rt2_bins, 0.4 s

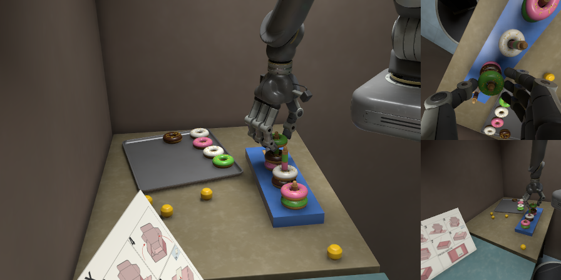R 363 125 124, 4 -2 -100, 31 95 -1, 54, tips 0 -39 175, 30 36 178, 0 38 179, -30 36 178. Camera -207 1144 629, 56 -72 -40, -80 -60 -3

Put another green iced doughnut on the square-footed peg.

0 128 128 112 128 128 128 190 128 128 128 128 128 128 128 128 128 128 128 128
